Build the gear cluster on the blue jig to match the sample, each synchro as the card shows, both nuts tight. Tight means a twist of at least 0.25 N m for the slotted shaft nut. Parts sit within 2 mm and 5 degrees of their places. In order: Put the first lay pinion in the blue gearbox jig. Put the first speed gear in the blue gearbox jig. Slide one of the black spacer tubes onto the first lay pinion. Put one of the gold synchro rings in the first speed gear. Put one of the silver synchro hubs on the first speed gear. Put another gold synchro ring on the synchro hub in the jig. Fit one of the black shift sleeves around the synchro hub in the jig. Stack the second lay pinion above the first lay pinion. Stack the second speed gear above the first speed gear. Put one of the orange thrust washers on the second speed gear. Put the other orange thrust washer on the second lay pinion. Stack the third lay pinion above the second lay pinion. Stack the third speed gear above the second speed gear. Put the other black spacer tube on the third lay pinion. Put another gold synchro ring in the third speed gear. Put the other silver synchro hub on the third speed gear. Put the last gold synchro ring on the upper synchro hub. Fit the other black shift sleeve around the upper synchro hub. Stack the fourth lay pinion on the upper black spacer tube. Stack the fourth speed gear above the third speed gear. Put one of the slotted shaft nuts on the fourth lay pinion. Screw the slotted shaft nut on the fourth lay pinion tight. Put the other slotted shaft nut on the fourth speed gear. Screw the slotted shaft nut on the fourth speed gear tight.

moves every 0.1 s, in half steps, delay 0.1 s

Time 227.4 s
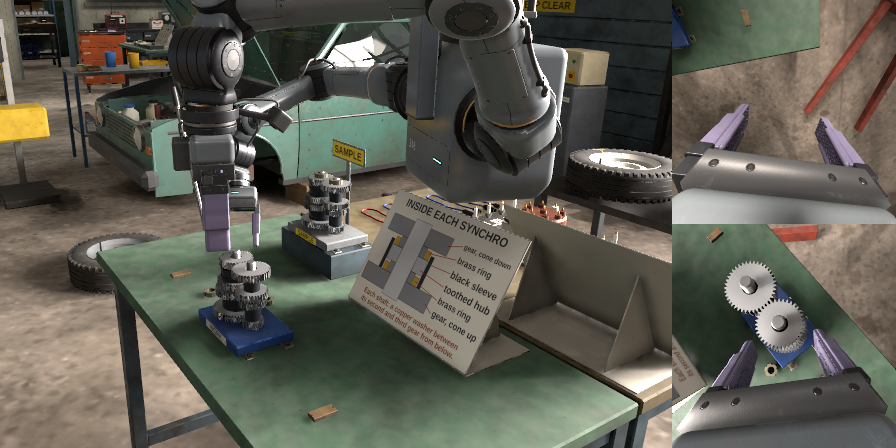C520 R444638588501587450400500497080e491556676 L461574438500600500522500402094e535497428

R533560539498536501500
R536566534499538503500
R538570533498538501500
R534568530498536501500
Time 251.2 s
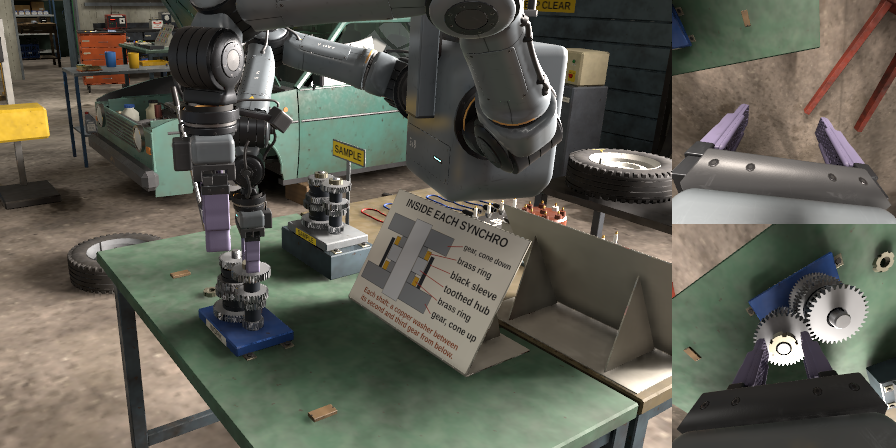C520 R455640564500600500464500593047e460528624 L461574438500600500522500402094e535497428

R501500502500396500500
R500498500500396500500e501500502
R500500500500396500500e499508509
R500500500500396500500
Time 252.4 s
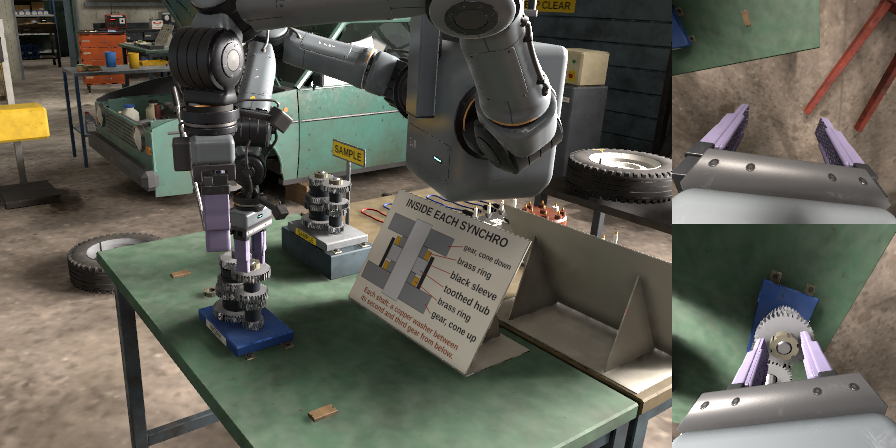C520 R455640564499600500462500407047e460527624 L461574438500600500522500402094e535497428

R500500500500440500500
R500500500500478500500
hold
R500500500500500500460
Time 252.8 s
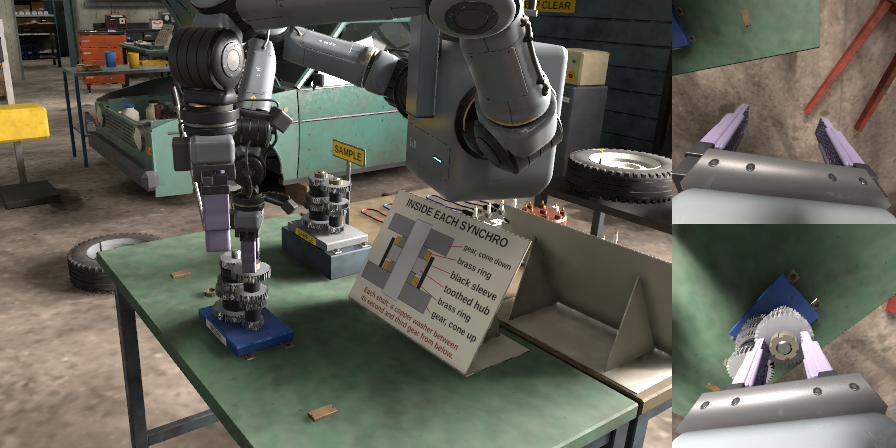C520 R455640564500600500499500400047e461525622 L461574438500600500522500402094e535497428

R500500500500502500460
R500500500500502500460
hold
R500500500500500500460
R500500500500500500490
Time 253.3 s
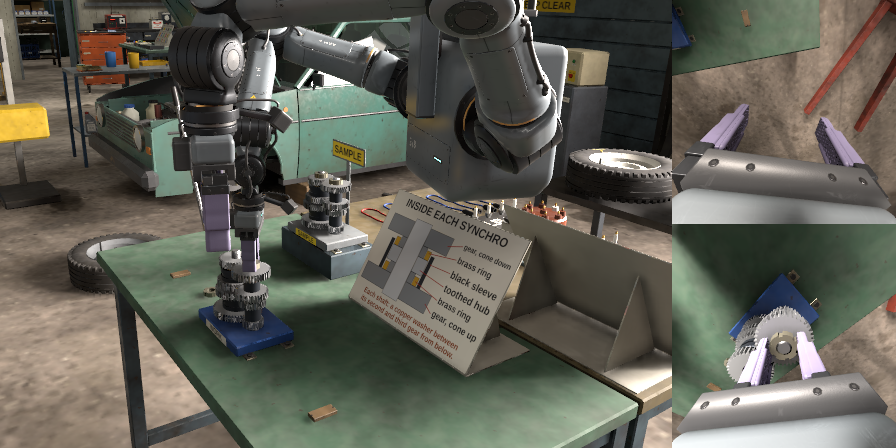C520 R455640564500600500498500400037e461525622 L461574438500600500522500402094e535497428

R500500500500500500490
R500500500500500500490
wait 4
R500500500500544500500
R500500500500588500500
R500500500500602500500
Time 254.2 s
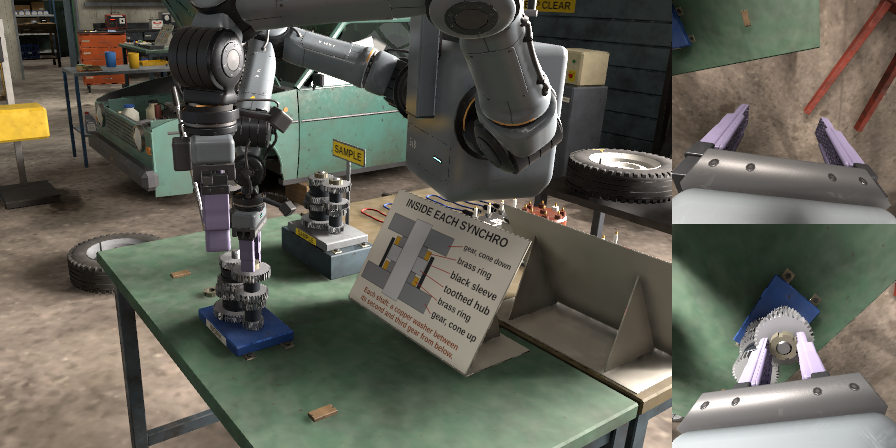C520 R455640564500600500475500403037e461525623 L461574438500600500522500402094e535497428

R500500500500604500500
R500500500500604500500e498516511
R500500500500604500500
R500500500500606500500
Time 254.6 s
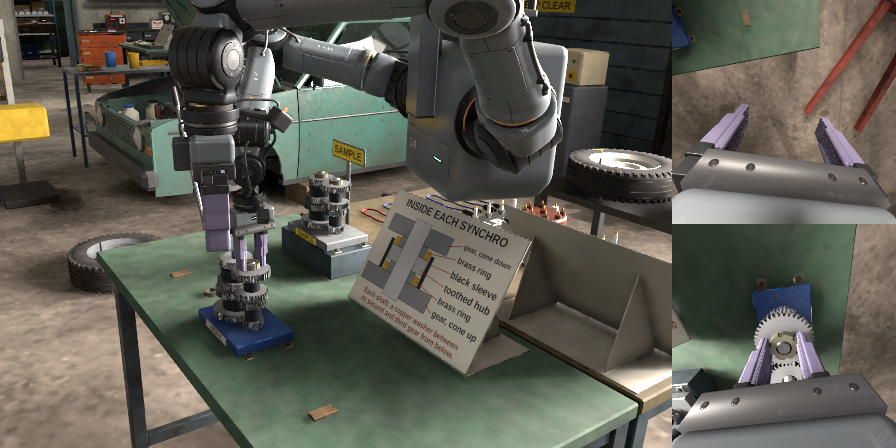C520 R455640564500600500414500449037e460530625 L461574438500600500522500402094e535497428

R500500500500606500500
R500498500500604500500e500512511
R500498500500604500500
R500498500500604500500
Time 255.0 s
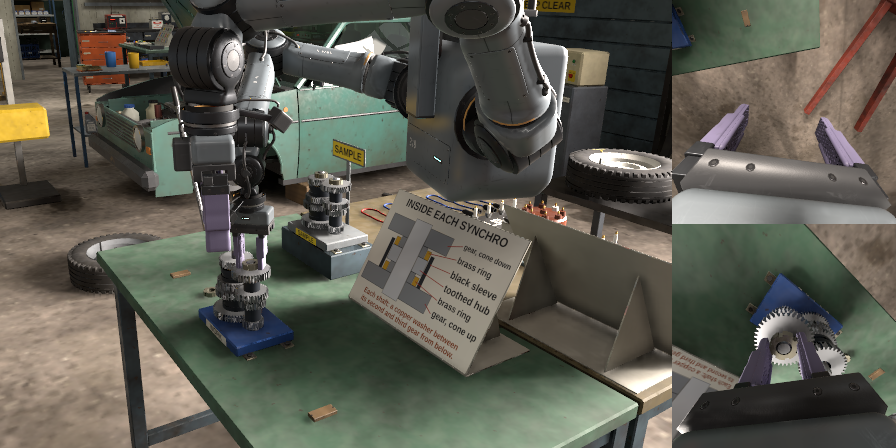C520 R456640564500600500403500526037e460534628 L461574438500600500522500402094e535497428

R500498500500604500500
R500498500500606500500e500514506
R500498500500606500500
R500498500500604500500
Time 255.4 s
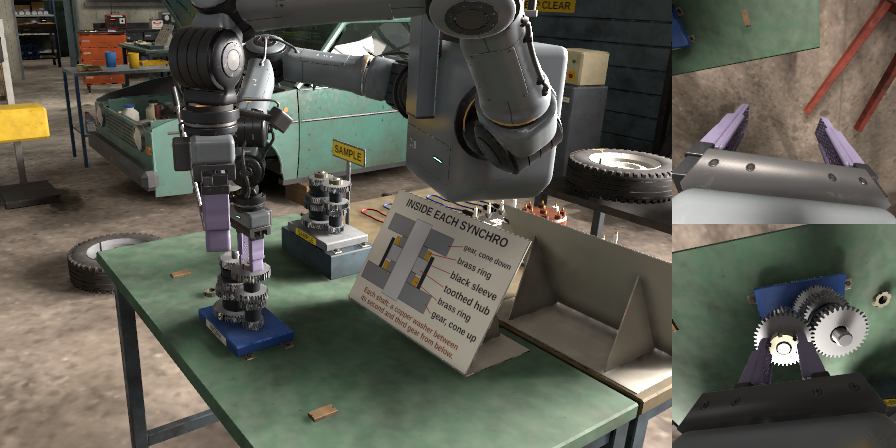C520 R456640564500600500451500587037e460538629 L461574438500600500522500402094e535497428

R500498500500604500500
R498498501500604500500e501512502
R498498501500604500500
R498498501500604500500e501500502
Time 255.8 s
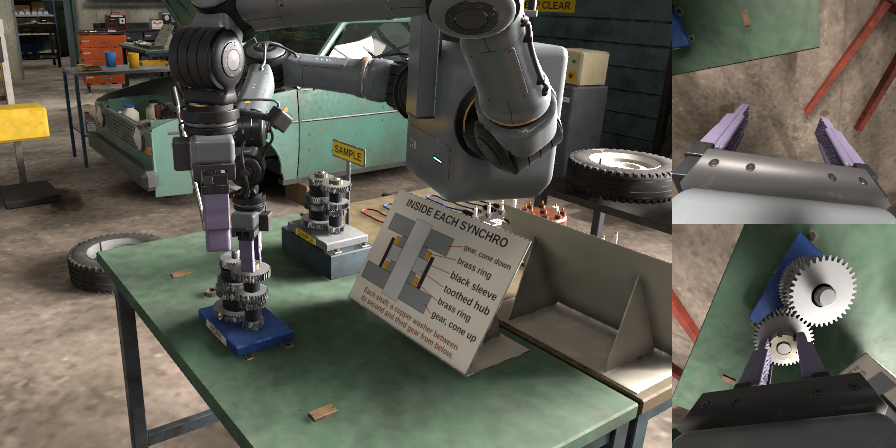C520 R456640564500600500537500593037e460543631 L461574438500600500522500402094e535497428

R498498501500606500500e500492496
R500498500500606500500
R500498500500604500500e501510502
R500498500500604500500e500496500
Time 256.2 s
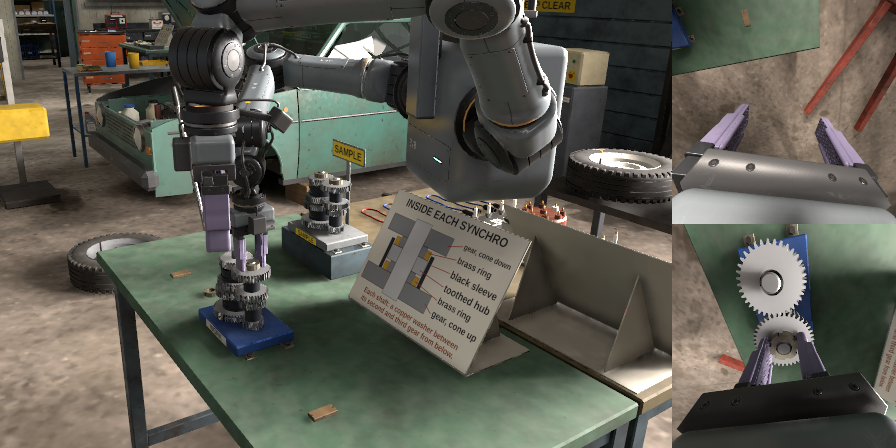C520 R456640564500600500588500547037e460543631 L461574438500600500522500402094e535497428

R500498500500604500500e500488494
R500498500500604500500
R500498500500606500500e500506500
R500498500500604500500e500492494
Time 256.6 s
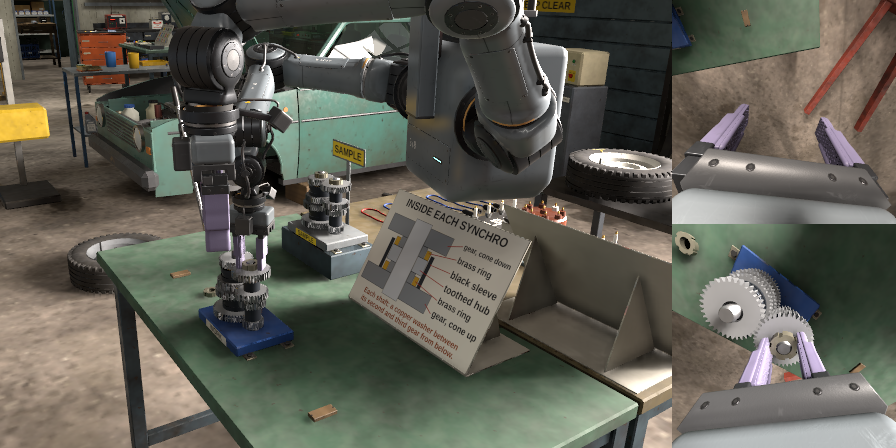C520 R455640564500600500595500470037e460543631 L461574438500600500522500402094e535497428

R500498500500604500500e500490500
R500498500500604500500
R500498500500598500510
R500496500500562500500
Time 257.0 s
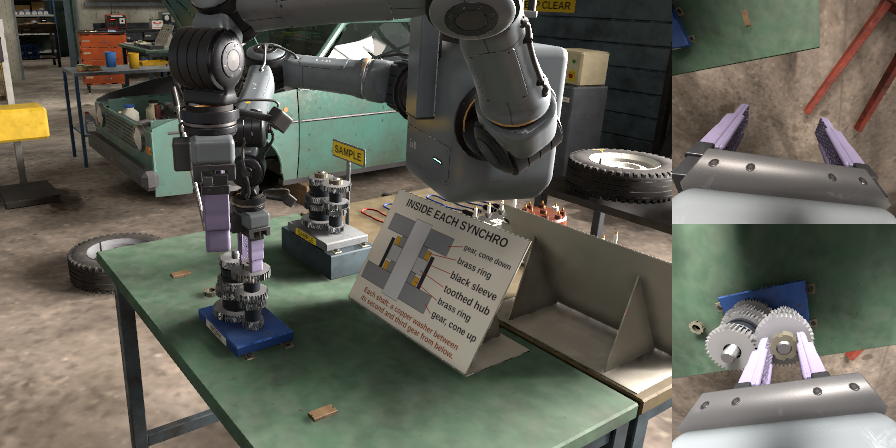C520 R455640564500600500546500411037e460543631 L461574438500600500522500402094e535497428

hold
hold
hold
R501502502
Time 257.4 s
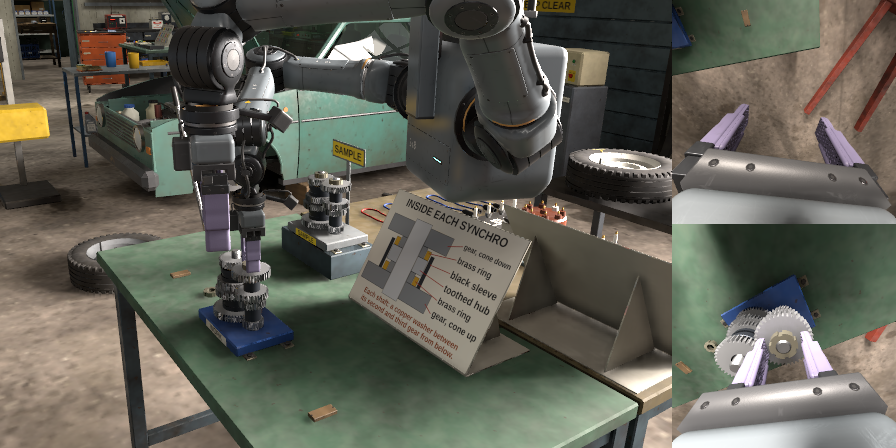C520 R455640564499600500529500404047e460544632 L461574438500600500522500402094e535497428

hold
hold
hold
R500500500500456500500e499484498
R500500500500412500500
